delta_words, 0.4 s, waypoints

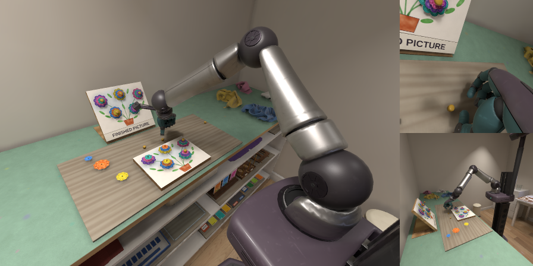R -131 481 706, 0 100 0, -5 0 100, 13, tips 17 27 106, 17 67 108, 6 44 74, -10 40 66, -21 39 59. Base. Camera 542, 5 56 83, 100 -9 0

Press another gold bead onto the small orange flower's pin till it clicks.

R left 2 down 14 away 2 tipaway 0 open 1t500500500i500500500m500500499r500500499l500500500 B500501500
